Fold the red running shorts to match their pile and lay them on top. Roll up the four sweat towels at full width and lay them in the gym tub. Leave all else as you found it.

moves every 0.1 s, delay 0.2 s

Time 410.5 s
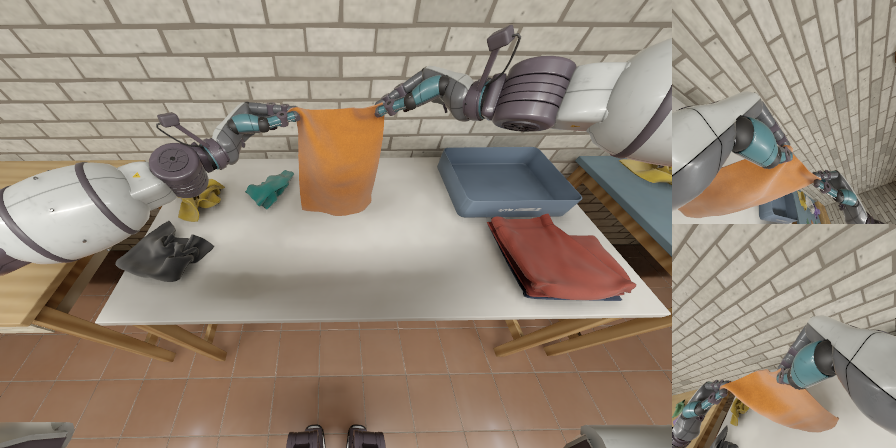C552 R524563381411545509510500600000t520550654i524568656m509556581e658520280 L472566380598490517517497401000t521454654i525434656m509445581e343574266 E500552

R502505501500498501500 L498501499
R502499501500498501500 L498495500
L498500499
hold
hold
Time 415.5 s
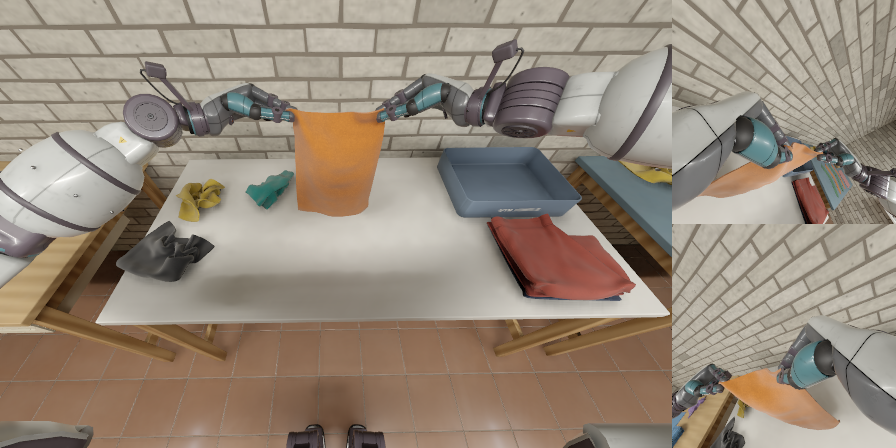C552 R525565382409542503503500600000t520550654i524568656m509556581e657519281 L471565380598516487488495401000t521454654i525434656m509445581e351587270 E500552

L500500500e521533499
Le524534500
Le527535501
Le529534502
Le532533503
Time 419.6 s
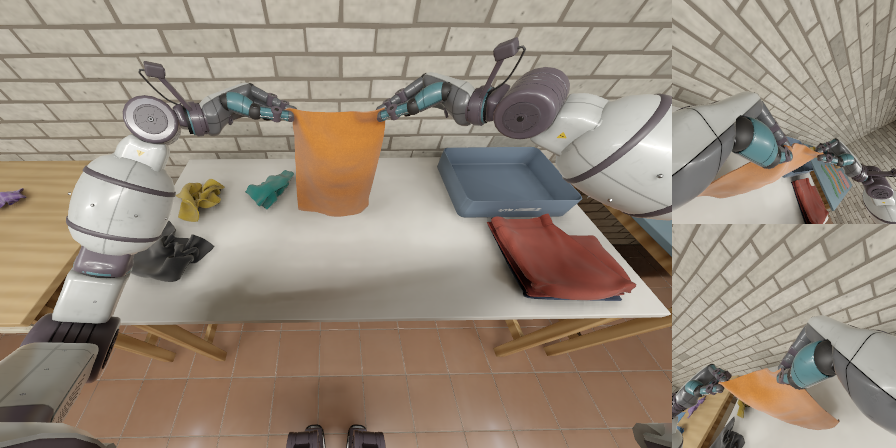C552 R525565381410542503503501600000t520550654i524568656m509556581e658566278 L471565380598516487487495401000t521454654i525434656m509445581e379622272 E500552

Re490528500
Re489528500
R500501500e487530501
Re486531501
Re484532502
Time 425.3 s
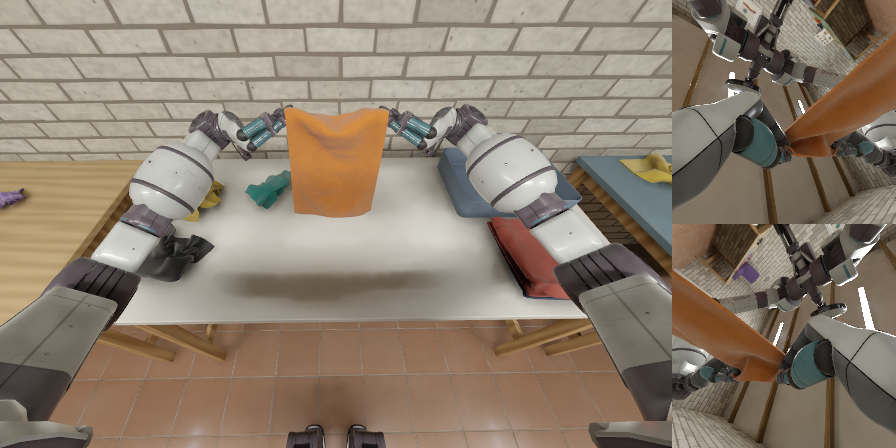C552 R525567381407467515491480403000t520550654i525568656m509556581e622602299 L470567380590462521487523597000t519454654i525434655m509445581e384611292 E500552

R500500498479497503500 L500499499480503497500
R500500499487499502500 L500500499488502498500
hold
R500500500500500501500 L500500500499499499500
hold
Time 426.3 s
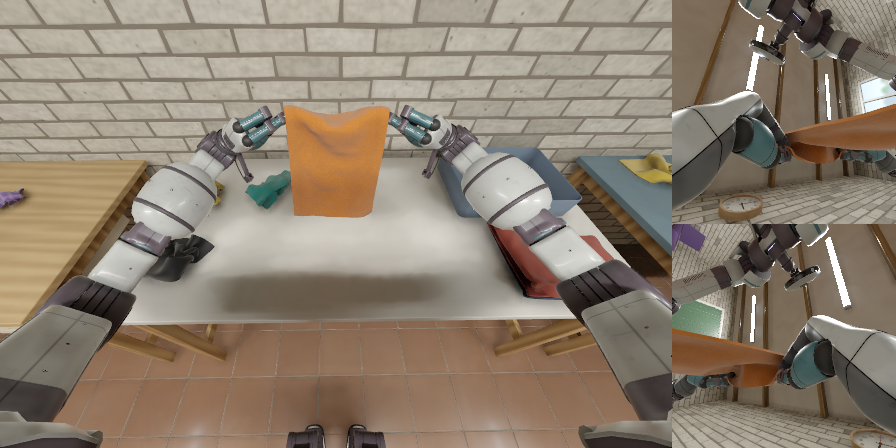C552 R526567381408469523498446416000t520550654i525568656m509556581e623607294 L470567380589466530494556582000t519454654i525434655m509445581e382616285 E500552

hold
hold
hold
hold
hold
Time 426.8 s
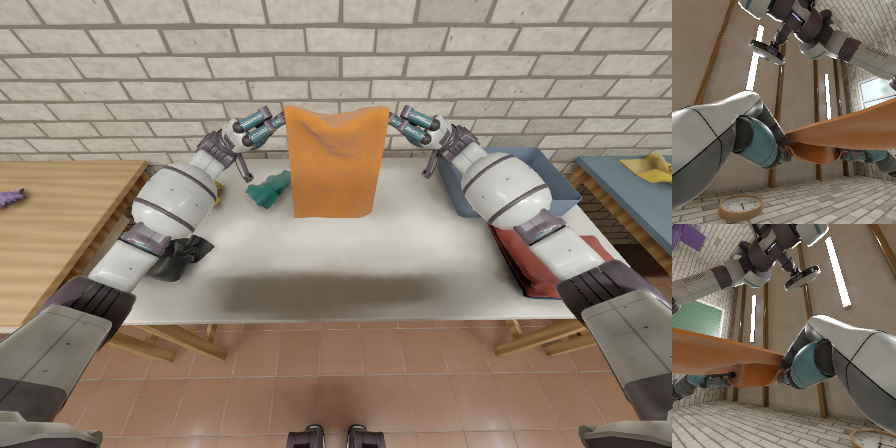C552 R525567381408469523498446416000t520550654i525568656m509556581e623607294 L470567380589466530494556582000t519454654i525434655m509445581e382616285 E500552

hold
hold
hold
hold
R500500499490499501500 L500499499491502498500
R500499498481497503500 L500499498482503497500
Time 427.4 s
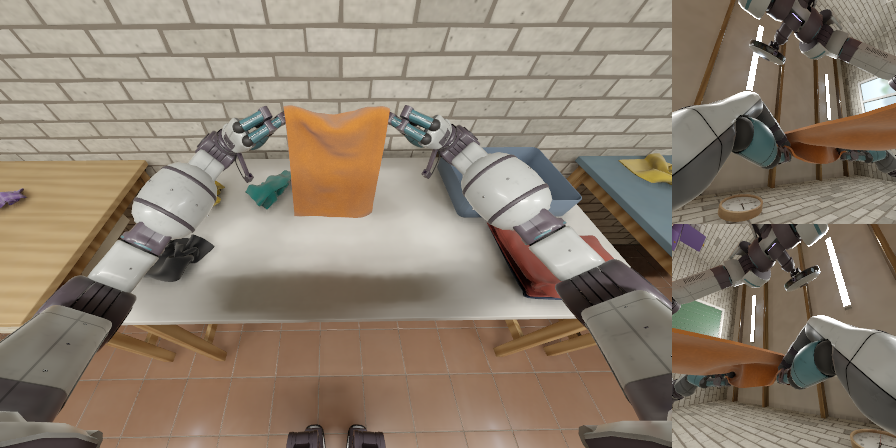C552 R525567381408469523498446416000t520550654i525568656m509556581e623607294 L470567380589466530494556582000t519454654i525434655m509445581e382616285 E500552

R500499498478496504500 L500500498478504497500
R500498498478497504500 L499498498478503497500
R500500499477497503500 L500499499477503497500
R500500499477497504500 L500499499477503496500
R501499499478498504500 L500499499478503496500
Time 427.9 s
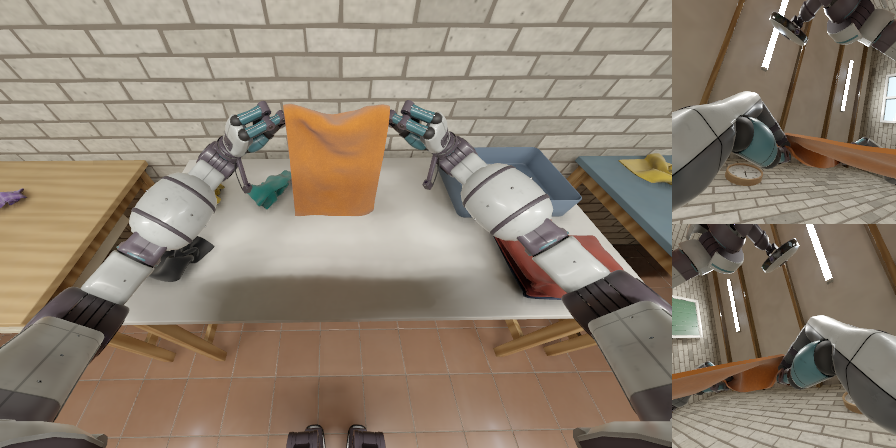C552 R525567381407475527504420440000t520550654i525568656m509556581e628609287 L470566380589472536502581559000t519454654i525434655m509445581e378618277 E500552

R501499499478498504500e512499484 L500499499478503496500
R501498499478497503500 L499498499478503497500
R500498499477497503500 L499499499478502497500
R500500499477497504500 L500500499478502497500
R500499499478498504500 L500499499478503496500
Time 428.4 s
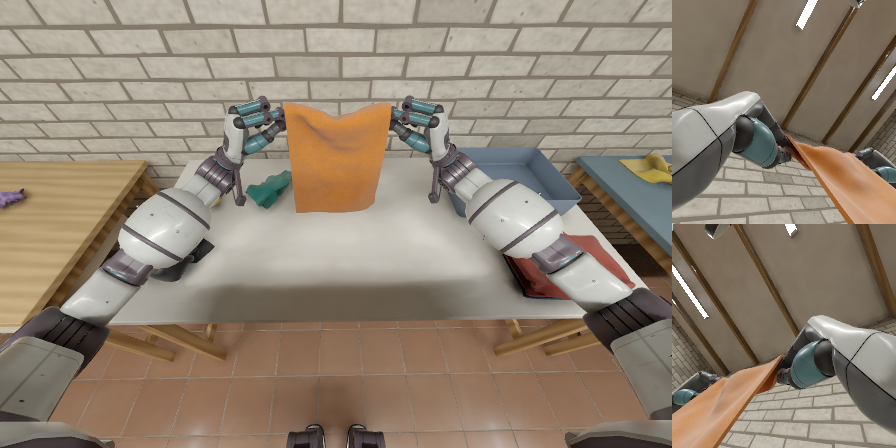C552 R526567381407482531510404474000t520550654i525568656m509556581e633609281 L470566380590481539510596525000t519454654i525434655m509445581e373619270 E500552

R500499500478498503500 L499498500478503496500
R500499500478497503500 L499499500477502497500
R501499500478497503500 L500498500478502497500
R501498500478498503500 L500498500478503497500
R500498500478498503500 L499498500478503497500
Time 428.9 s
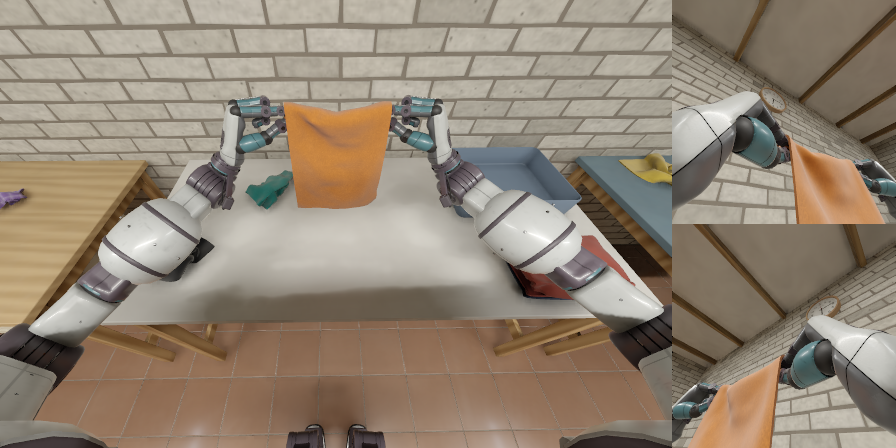C552 R525567381405491531516404521000t521550654i525568656m509556581e640607272 L470566380591493540517596478000t518454654i525435655m509445581e366617261 E500552

R500499500478498503500 L499498500478502497500
R500499501477497503500 L499499501478502497500
R501498501477497503500 L500499501478503497500
R501498501478498503500 L500498501478503497500
R501500500478498503500 L500499501478503498500
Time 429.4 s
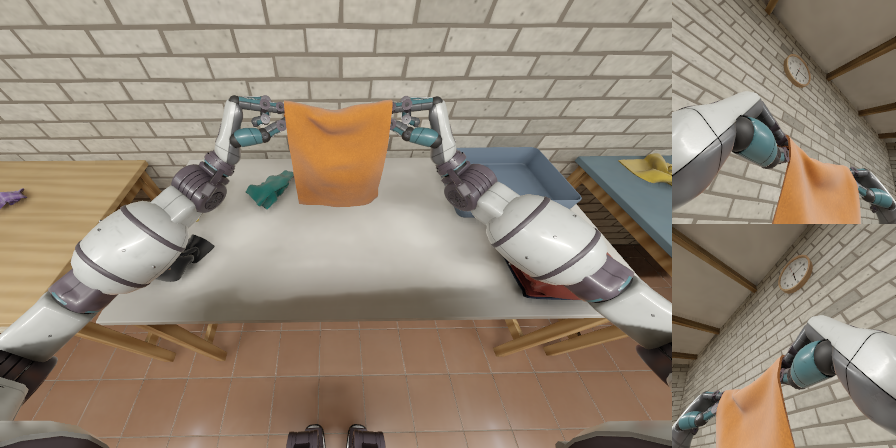C552 R525567381404498528518419556000t521550654i525568656m509556581e644605268 L470566380593501536521580444000t518454654i525435655m509445581e362613257 E500552

R501499501478498503500 L499499501477503498500
R501498501478497503500 L499498501478503497500
R500499501478497503500 L499499501478503498500
R501499502478497502500 L499499502478503498500
R500500501477497502500 L499499502478503498500
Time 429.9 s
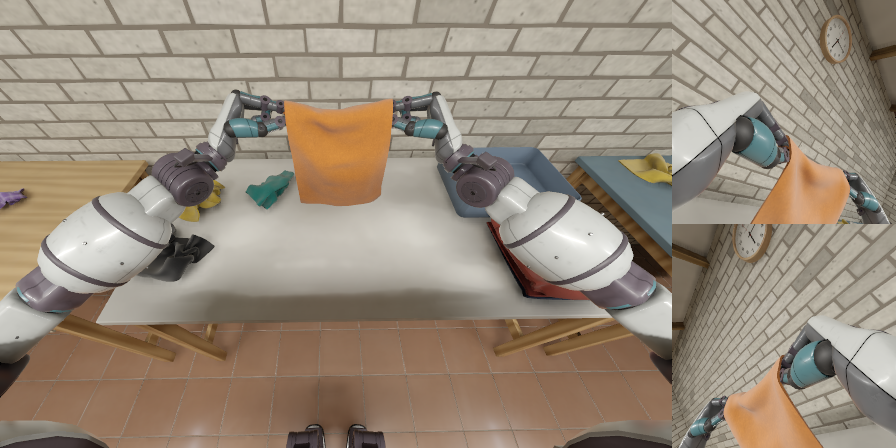C552 R526566381402504521517454587000t521550654i525568656m509556581e646605264 L470566380596508527521545413000t518454654i525435655m509445581e355605257 E500552

R501499502477498503500 L500499501478503498500
R501500501478498503500 L500500501477503498500
R500500501478497502500 L499500502477503497500e490476510
R500499502478497502500 L500499502478503497500
R501500502479497502500 L499500502479503498500
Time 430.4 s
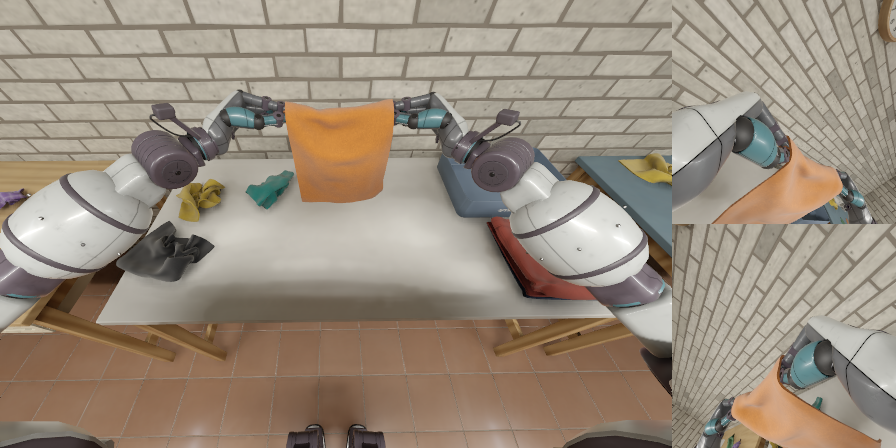C552 R526566381401506514513491599000t521550654i525568656m509556581e644607265 L470566380598511518517508402000t518454654i525435655m509445581e351596260 E500552

R501500501487498501500 L500500501487502500500
L500499500496501501500
hold
hold
hold
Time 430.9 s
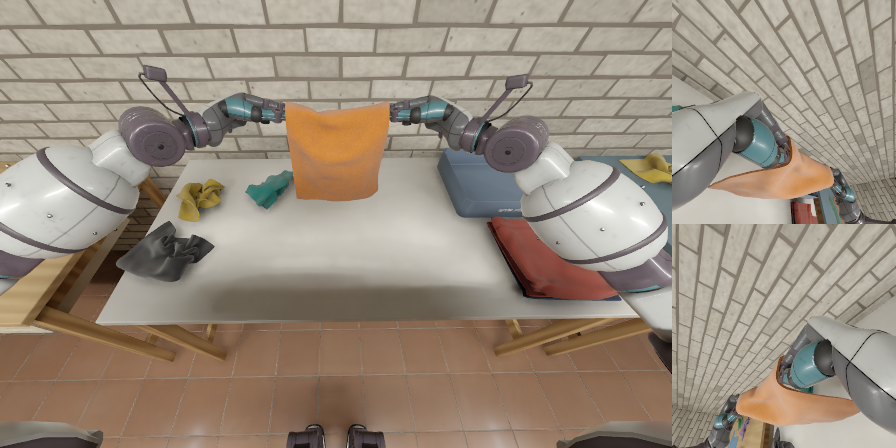C552 R526566381400506508509520598000t521550654i525568656m509556581e645602269 L470566380599511511513480403000t518454654i525435655m509445581e348589264 E500552

hold
hold
L500501501
hold
L500500500
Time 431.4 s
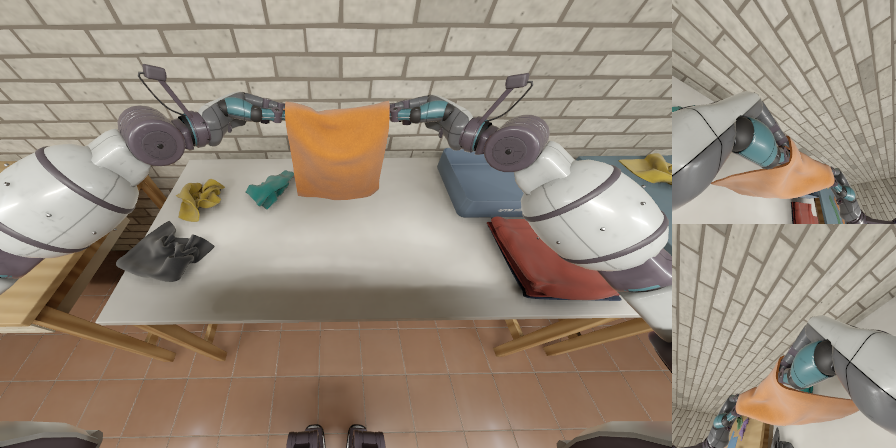C552 R526566381401507508509519598000t521550654i525568656m509556581e645602269 L469566380599512511513480403000t518454654i525435655m509445581e348589264 E500552

hold
hold
hold
hold
hold
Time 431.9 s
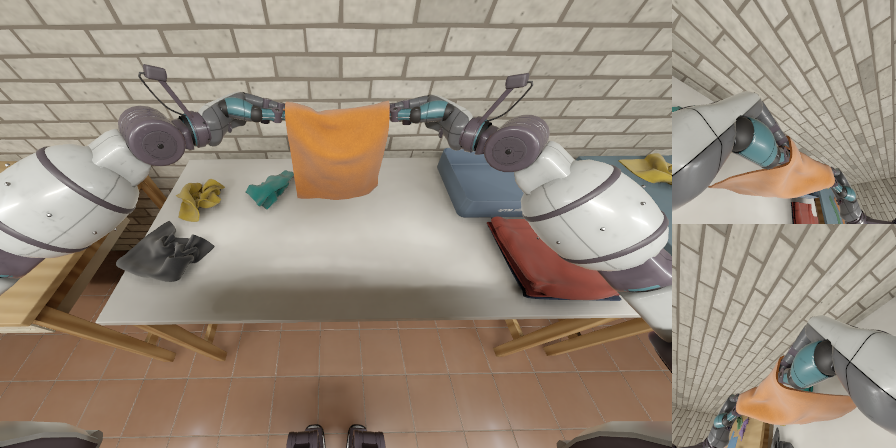C552 R526566381401507508509519598000t521550654i525568656m509556581e645602269 L469566380599512511513480403000t518454654i525435655m509445581e348589264 E500552

hold
hold
hold
hold
hold
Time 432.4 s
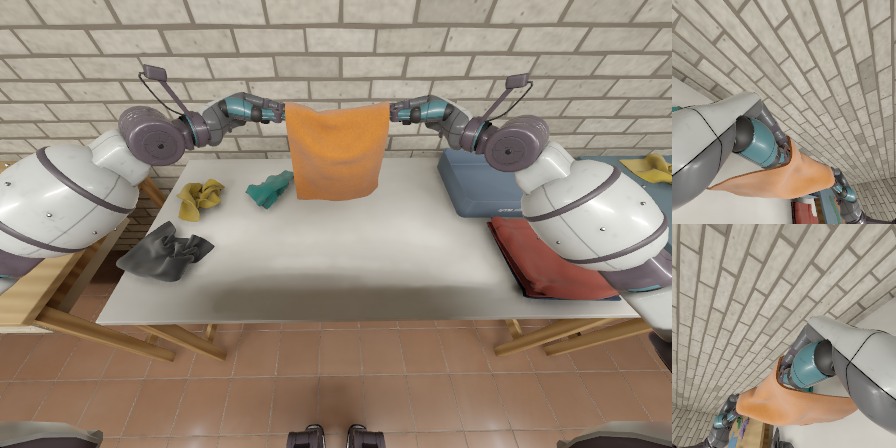C552 R526566381401507508509519598000t521550654i525568656m509556581e645602269 L469566380599512511513480403000t518454654i525435655m509445581e348589264 E500552

hold
hold
R500500500499500500500 L500500500499500500500
R500501501494499501500 L500502500494501499500
R499503503489498502500 L500503501489502498500
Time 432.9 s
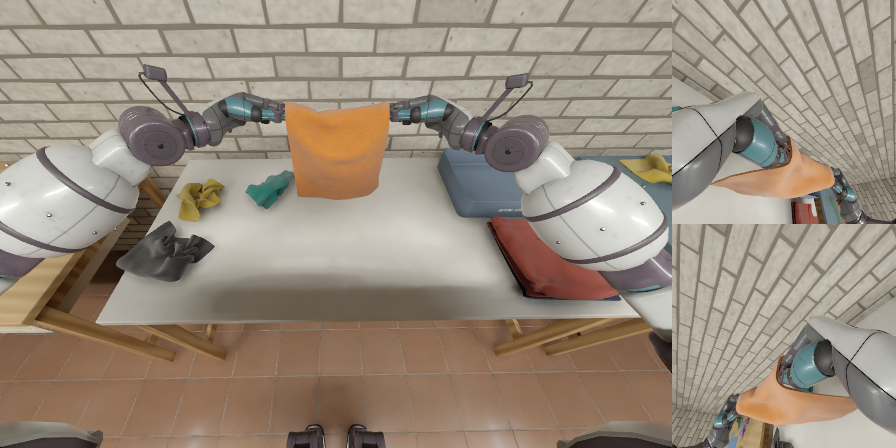C552 R526566381401507508509519598000t521550654i525568656m509556581e645602269 L469566380599512511513480403000t518454654i525435655m509445581e348589264 E500552

R499506504485498502500 L500506503485502498500
R500508505483498502500 L500509505483502498500
R501510505481497502500 L500511505481503498500
R501512505479497502500 L500512506479503498500
R501514506478497502500 L500514506478503498500
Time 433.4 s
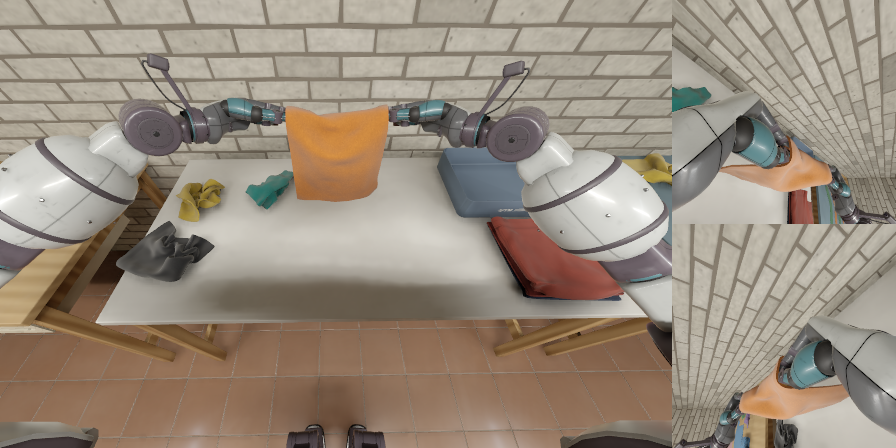C552 R525568383400505504505540592000t521550654i525568656m509556581e645600272 L470568381599509506509460409000t518454654i525435655m509445581e349587267 E500552

R500516507477497503500 L500516507477503497500
R500518507476497503500 L500518507476502497500
R500519507476498502500 L500518507476502498500
R500519506475498502500 L499519507476502498500e509498517
R500520506475498502500 L500521507475502498500e511499517
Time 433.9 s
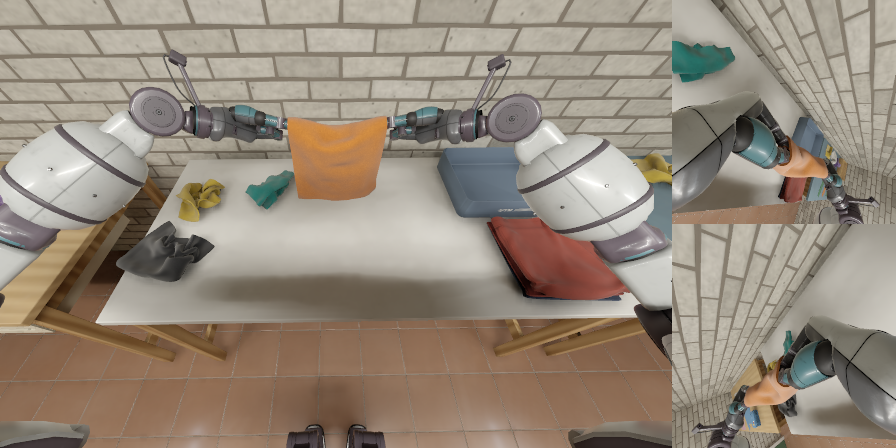C552 R525576385400499497498574567000t521550654i525568656m509556581e642598279 L470576384600503498501426433000t518454654i525435655m509445581e353588275 E500552

R501522507475498502500 L500522507475502498500e512501517
R500521507475498502500 L501521507475502498500
R500524506475498502500 L500524506475501498500
R500521506476498501500 L500522506476501498500
R500522505477499501500 L500522506477501499500
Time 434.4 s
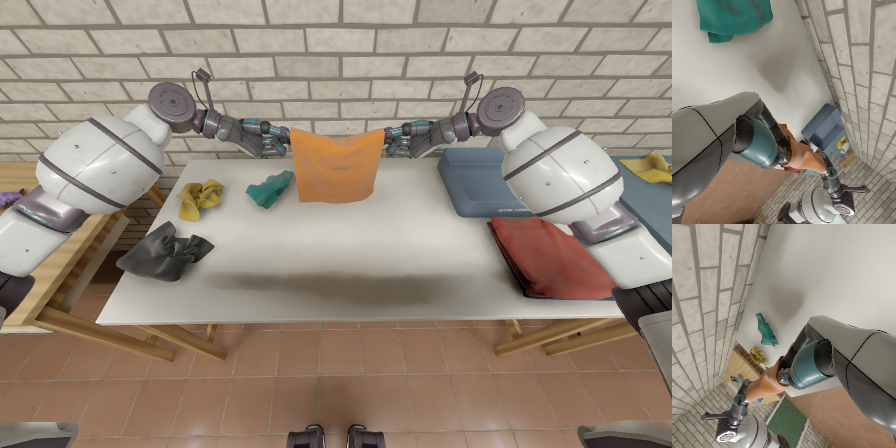C552 R525587389400494495493596526000t521550654i525568656m509556581e637598287 L469587387600495496494404474000t518454654i525435655m509445581e359588283 E500552

R500521505478499501500 L501522505478501500500
R500523505479499500500e489499513 L500522505479500500500
R500522505480500500500e489498513 L500522505480500500500
R499523505480500499500 L500523505480500501500
R499524504479500499500 L501524504479499501500
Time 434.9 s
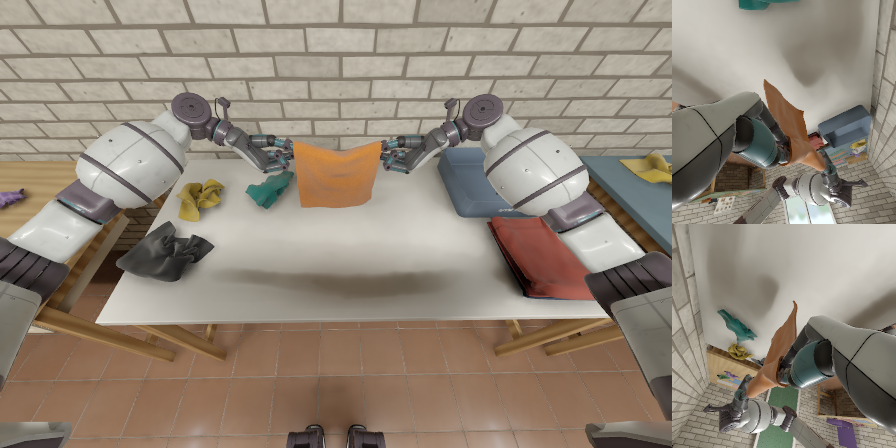C552 R526600392401490498491597480000t521550654i525568656m509556581e629598296 L469600390599489499490403520000t517454654i525435655m509445581e367591292 E500552

R500524505479501498500 L500525504479498502500
R499525505480501497500 L500525505479498503500
R500524505481501497500 L500525505480498503500
R499525504481502497500 L501525504482498504500
R500525503483502496500 L501525503484498505500
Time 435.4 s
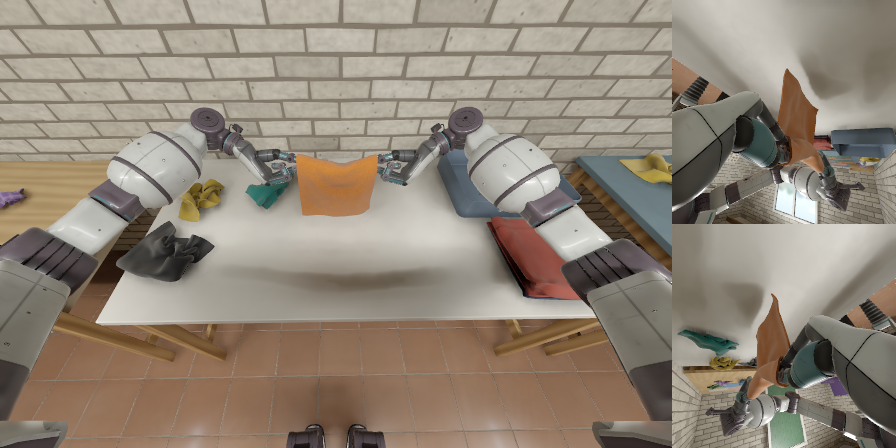C552 R525612395400493502493585447000t521550654i525568656m509556581e623599301 L469612393600492505490416553000t517454654i525435655m509445581e373593297 E500552

R499524502485502495500 L501523502485498505500
R500523501488502495500 L500523500488498505500
R499523499490502495500 L500523499490498505500e505500504
R500522496492502495500 L500522496492498505500
R500521493494502495500 L500521493493498506500
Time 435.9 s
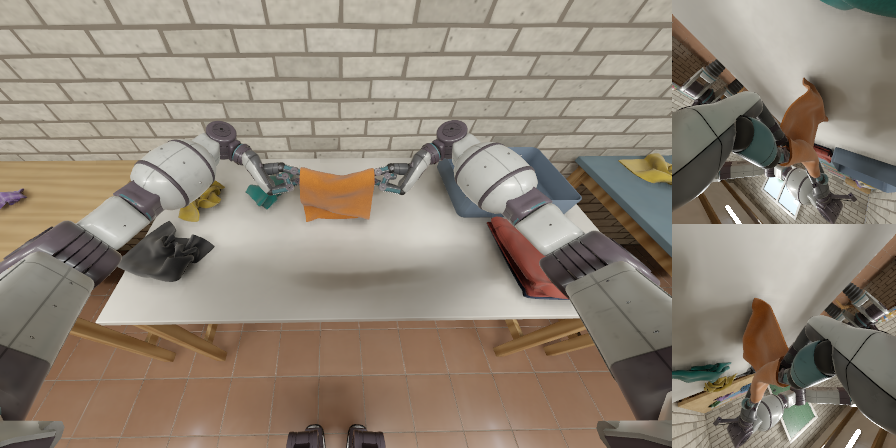C552 R525626396400502507496566425000t521550654i525568656m509556581e616600305 L469626395599501511493434575000t517454654i525435655m509445581e380595302 E500552

R500521489494501494500 L500521488494498507500
R500521486494500494500 L500521485495499506500
R500520484495500494500 L500520484495499506500
R500519483496500494500e509502492 L501519484496500506500
R500518483497500495500e509501492 L501517483497500505500
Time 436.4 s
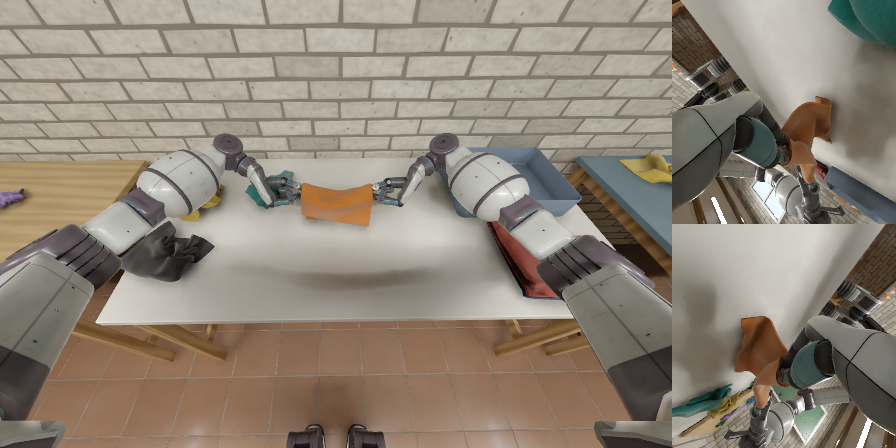C552 R525638392401513508501556417000t521550654i525568656m509556581e616603304 L469638390598513513496444583000t517454654i525435655m509445581e379596300 E500552

R500517483497500496500 L500517482497501504500
R500516483498499496500 L499515483498501504500
R500515482498499496500 L500515482498501504500
R500514480498499497500 L501514480498500504500
R500513479498499497500 L500514479498500503500
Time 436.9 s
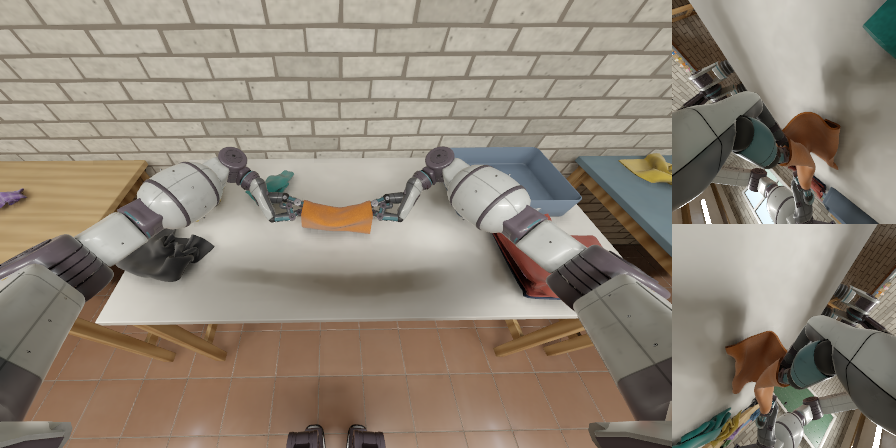C552 R525649382403524507506551414000t521550654i525568656m509556581e621605298 L470649380597523512501449586000t517454654i525435655m509445581e375599295 E500552

R500513478498500497500 L500513478498501503500
R500513478499500497500 L500512478499501503500e490499491
R500514478499499496500 L500513478499500504500
R500513479499499496500 L500514478499500504500
R499512479500500497500 L501513479499501503500
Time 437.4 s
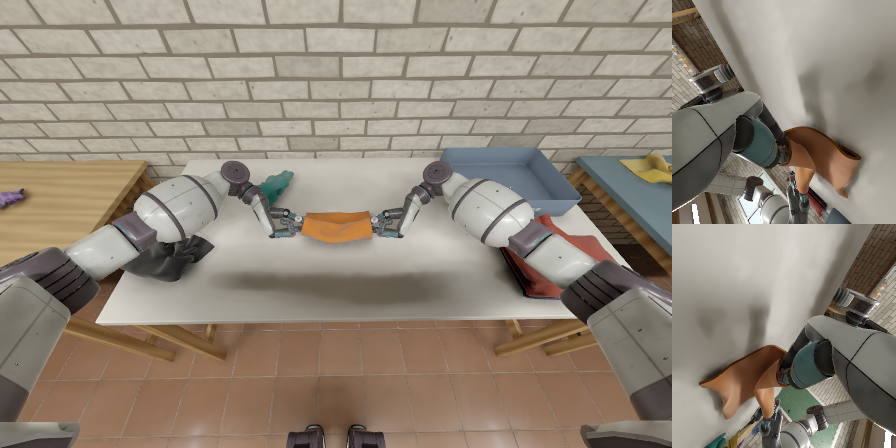C552 R526656371404529506509548413000t521550654i525568656m509556581e625606293 L470655370595529511505452588000t517454654i525435655m509445581e371599290 E500552

R500512481500500497500 L500512481500500503500
R501508487 L500508487500500502500
R500505493 L500505494
L500502499
L500501500
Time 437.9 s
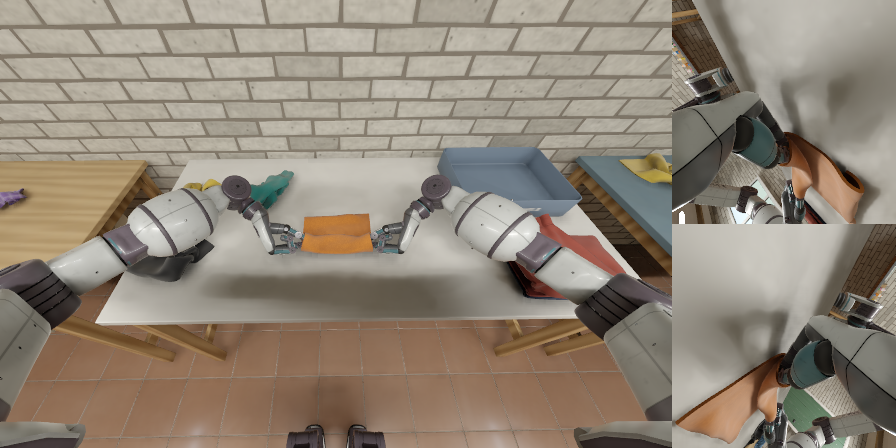C552 R526662361406534506512547413000t521550654i525568656m509556581e630607287 L470662359593534511507453588000t517454654i525435655m509445581e367600285 E500552

hold
hold
hold
hold
R500500497 L500499498
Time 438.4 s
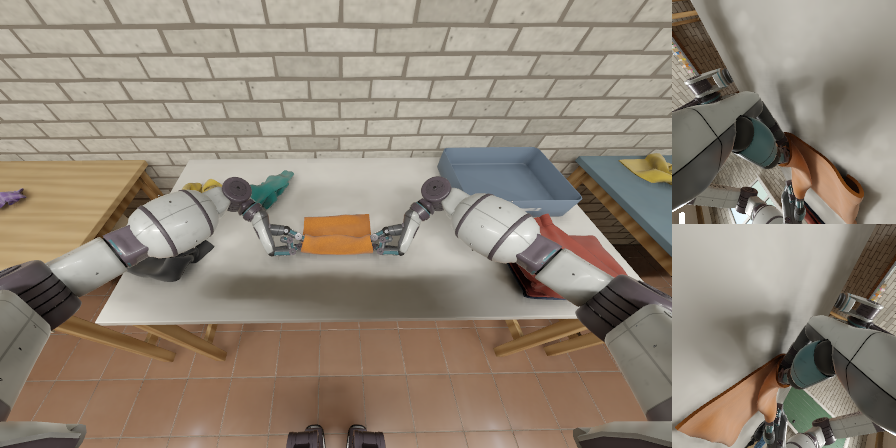C552 R526663361406534506512547413000t521550654i525568656m509556581e630607287 L470663359593534510507453588000t517454654i525435655m509445581e367600284 E500552

R500500494500501500500 L499499495
R501500491 L499499492
R501500489 L499500490
R500500488 L500500488
R500500487 L500500487
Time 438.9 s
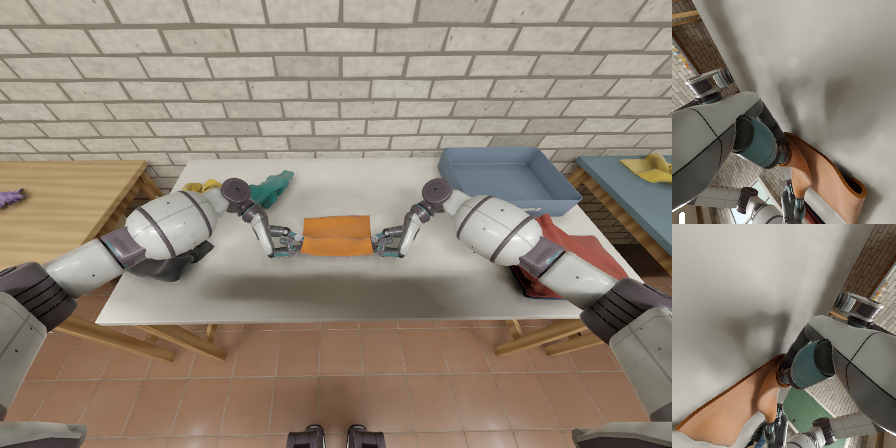C552 R526663358406534506511547413000t521550654i525568656m509556581e631607285 L470662357593534510507453588000t517454654i525435655m509445581e366600283 E500552

R500500487 L500500487
R500500486 L500500486
R500500486 L500500485
R500499486 L500500485
R500499487e507495494 L500500487
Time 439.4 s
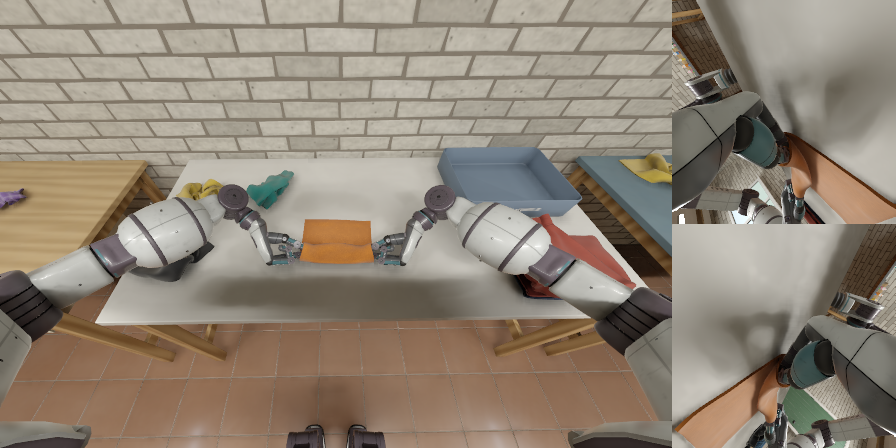C552 R526663351406534507511547412000t521550654i525568656m509556581e635607280 L470662350593534511507453588000t517454654i525435655m509445581e362599278 E500552

R500500487 L500500488500500499500
R500501488 L500500488
R500502489 L500501489
R501500494 L499500494
hold
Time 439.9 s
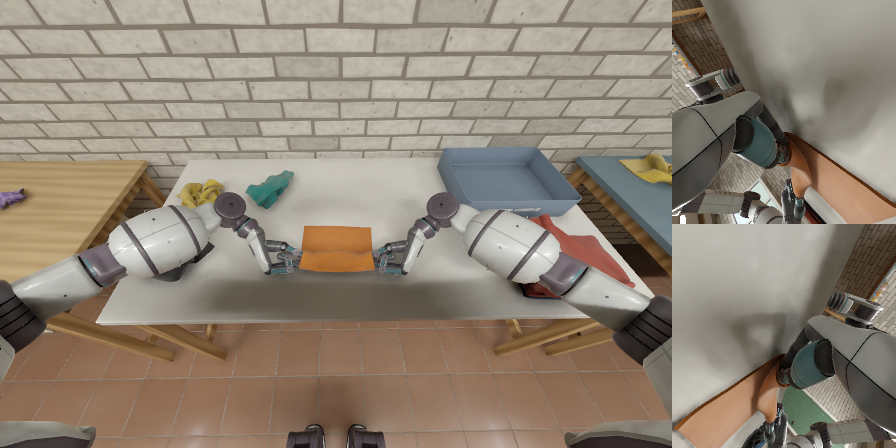C552 R526663344406534507511547412000t521550654i525568656m509556581e639606276 L471663343594534511507453588000t517454654i525435655m509445581e359599274 E500552

L500501500
hold
hold
hold
R500497502501499501500 L500495502501501500500
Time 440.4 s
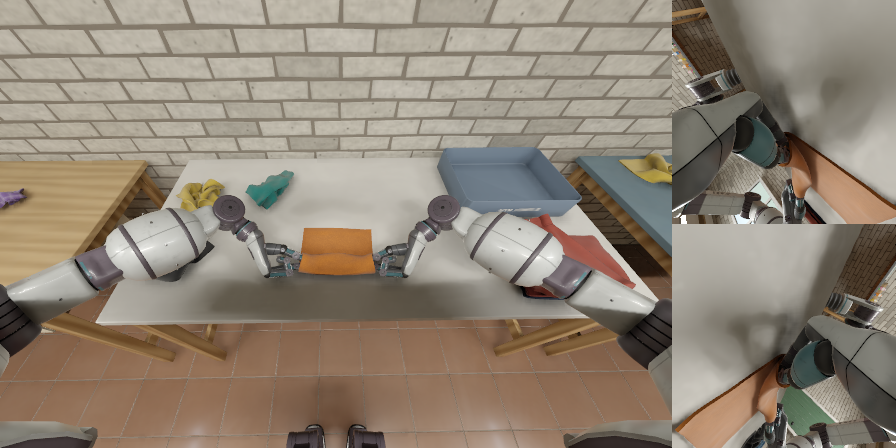C552 R527663343406534506511547412000t521550654i525568656m509556581e640606275 L470663341594534511507453588000t517454654i525435655m509445581e358599273 E500552

R500493504502499502500t501510497m500500501 L500491504502501499500t505490498i501508498
R500488507504498502500 L500486507504501498500m500500501
R500484509506498503500i501491497 L500483508506502496500
R500477512509498504500 L500477512509503495500
R501473514511497505500m500499501 L499474514511503494500e495491502
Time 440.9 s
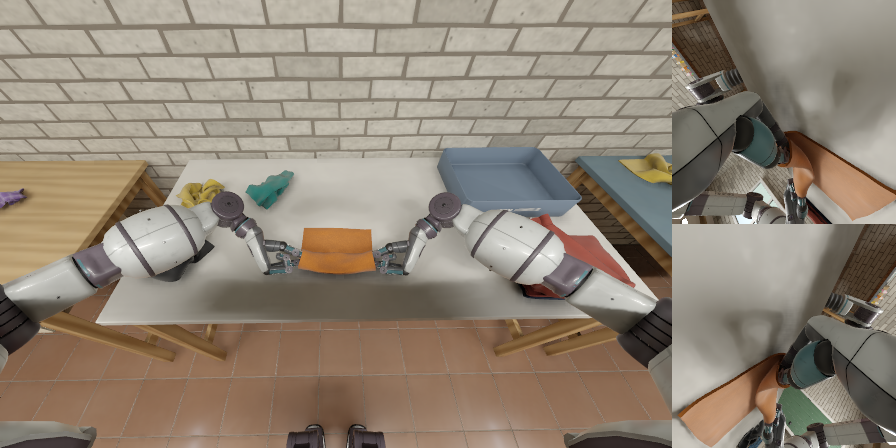C552 R526660344405532506512550414000t521550654i525568656m509556581e640605276 L470659343594532510507450586000t517454654i525435655m509445581e358598273 E500552

R501469516513497506500 L500470517514503494500m500500501
R500468517515497506500 L500467518516504494500
R500466518517496505500 L499466519518505494500
R501465518519495505500 L499467518518505495500
R500467517519495504500 L500467517519505496500
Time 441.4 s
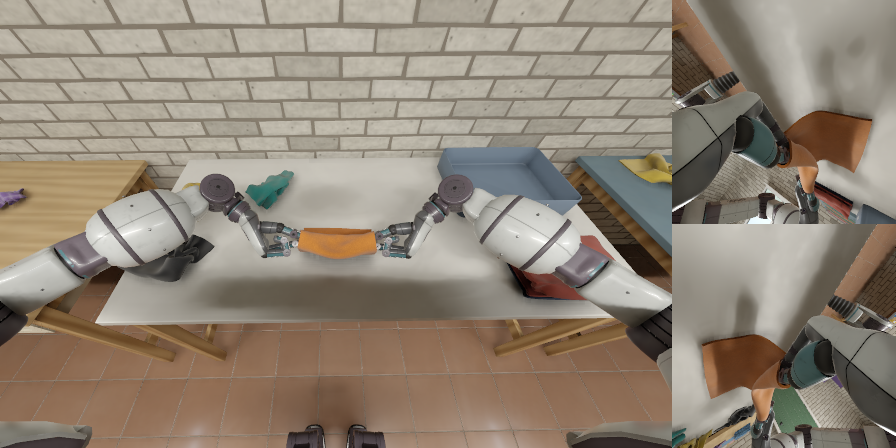C552 R526643353402520506510571430000t520550654i524568656m509555582e642601277 L470642352598519510507429570000t517454654i525435655m509445582e355593274 E500552

R500468517520495503500t502509498 L500467517520506496500
R500467516522495503500 L500467516522506497500
R501466516523495502500 L500466516524506498500
R500464516526494502500 L500464517527507498500
R500463517529494501500 L500462517529507498500e494488499
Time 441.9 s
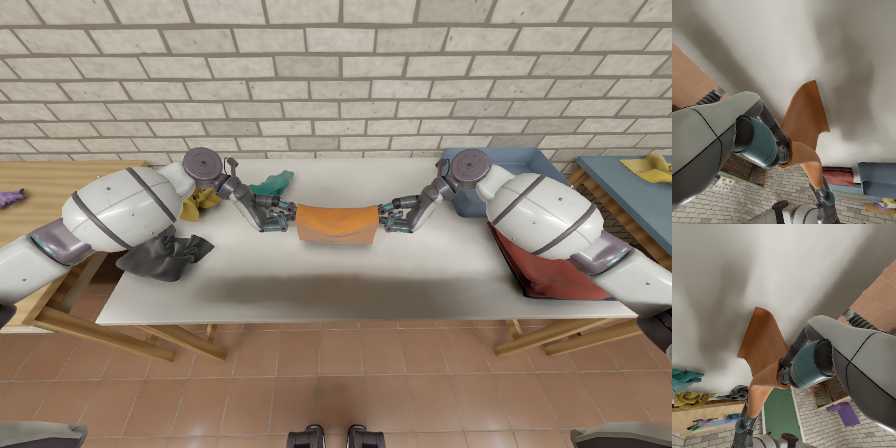C552 R526624362401511502510592463000t520551654i524569656m509555582e644597278 L470624361599511504508407537000t518454654i525435655m509445582e353589275 E500552

R500462517531494501500 L500462517531506499500
R500462516533495500500 L500461516533506500500
R500463515534495499500e508491495 L500463515534505501500
R500463514535496499500 L500463514535504502500
R500465514535497498500 L500466513535503502500
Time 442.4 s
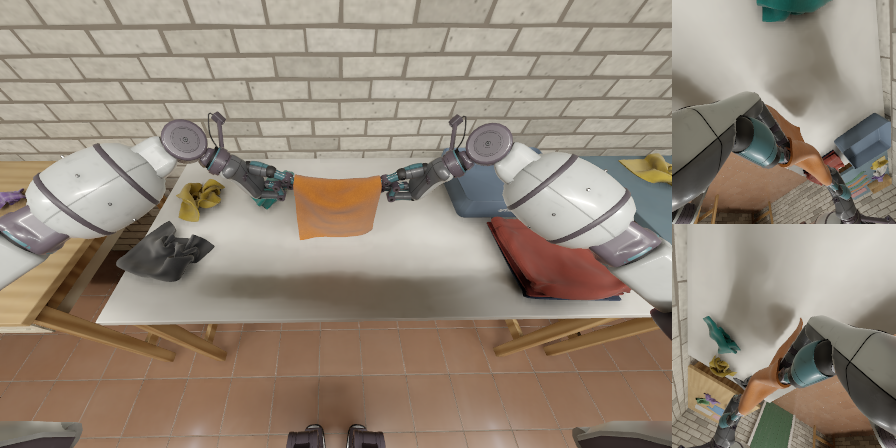C552 R526606370401510496510599513000t519551654i524569656m509555582e646594278 L470606369599511496510402485000t518454654i525435655m509445583e351584274 E500552

R500469512535498497500 L500469511535503503500
R500472510536498497500 L500473509536502503500
R500477507536499497500 L500477508535501503500e492498486
R500483505535500498500 L501484505534500503500
R500488503533500497500 L501487502533500503500
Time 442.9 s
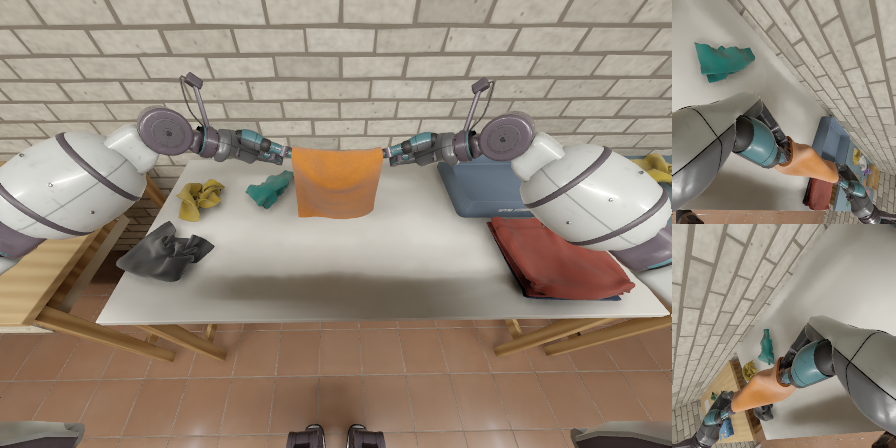C552 R526589377402517497510569572000t518551654i524568656m509555582e649592274 L470588376598521498513432427000t518454654i525435655m509445583e348582270 E500552

R500493502532500497500 L500493500532500503500
R500495501532501497500e501512484 L500495501532499503500
R499497500532501497500 L500497500532499503500
R499497500532500497500 L501497499532500502500
R500497501532500498500 L501497500532500502500
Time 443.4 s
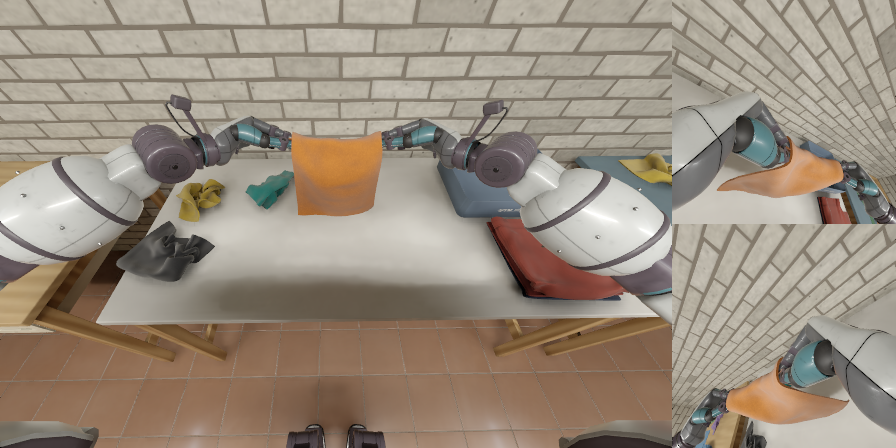C552 R526582380403522508511513599000t518551654i524568656m509555582e651596266 L470582378595527512516488402000t518455654i525435655m509445583e346585262 E500552

R500499501531500498500 L500499500531500503500
R499499500531500497500 L500500500531500503500
R499499500532500497500 L500500500532500503500
R499501500532500497500 L501501500532500503500
R500501501532499497500 L501501500532500503500
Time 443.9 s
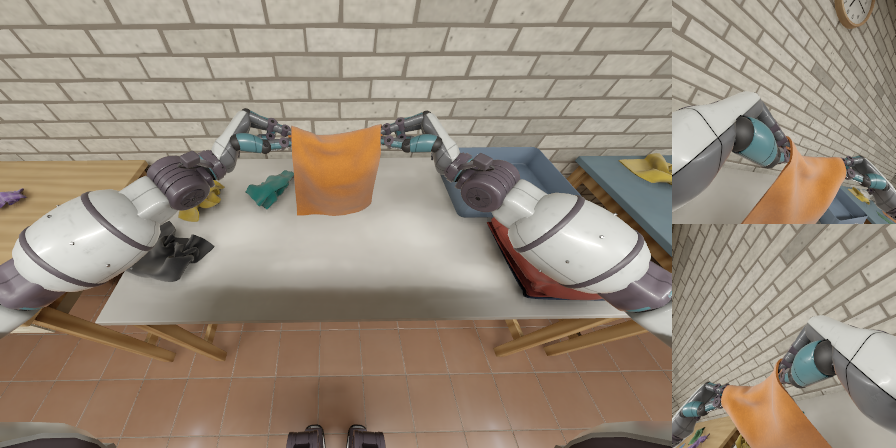C552 R526579380404520521510455589000t518551654i524568656m509555582e650600263 L470579379593525527513547412000t518455655i525436655m509445583e350599256 E500552

R500501501531499496500 L501501500532500503500
R500501500531499496500 L500502501531501503500
R499502500531499496500 L500503501531501503500e519517510
R499502501529499497500 L501503500529501503500
R499502500518499498500 L501503500518501502500
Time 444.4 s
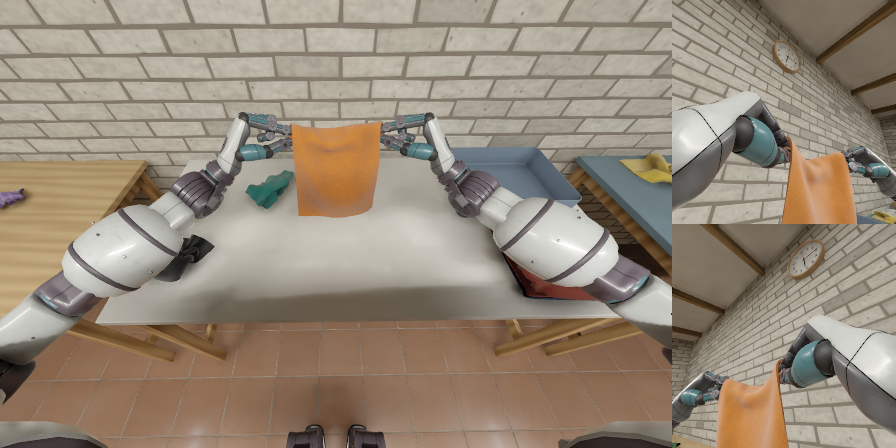C552 R526578381405511530505412547000t517551654i525567656m509555582e647600268 L470578379591513539507589454000t518455655i525436655m509445583e358610257 E500552

R500503500 Lt504488497
R500500500501499500500 L501500499501501499500
R500500499
hold
hold
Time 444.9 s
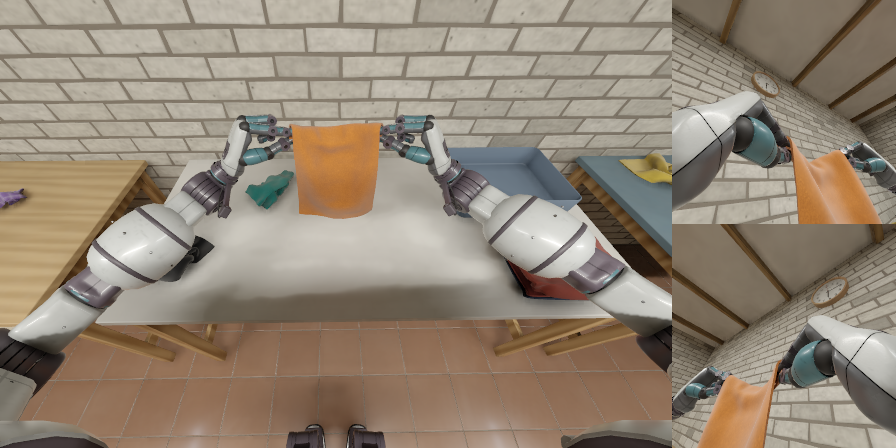C552 R525579381405505532502402520000t517551654i525567656m509555582e644603272 L470579380591505541503598481000t518455655i525436655m509445583e364615260 E500552

R501501501513500499500 L499501501513500502500
R501501500527500497500 L498502501526500504500
R500503501532500496500 L499503502531501504500
R500502502532499496500 L500503502532501504500
R500502502532499495500 L500502501532501505500
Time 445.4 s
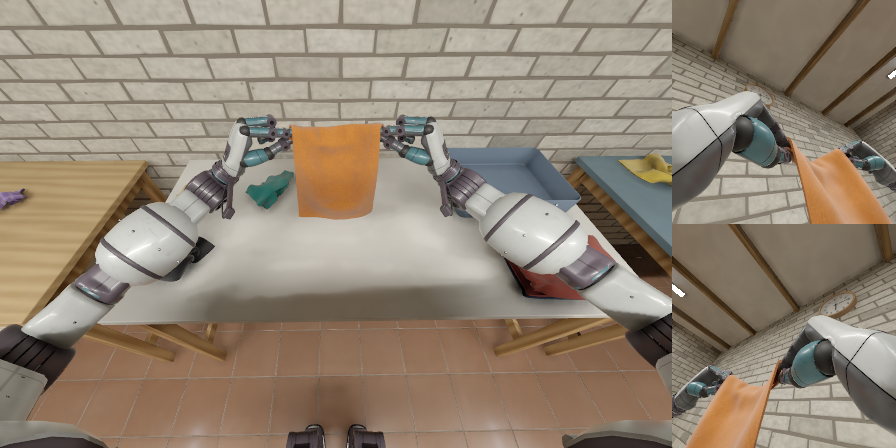C552 R526579381405500532500400501000t517551654i525567656m509555582e641604275 L470579380591500542500600499000t518455655i525436655m509445583e367616263 E500552

R500502501532499495500 L500501501532501505500
R500501500532499495500 L500501501532501505500
R500502501532499495500 L500502502532501505500
R500501502533499495500 L500501502533501505500
R500501502533500494500 L500501502533501505500
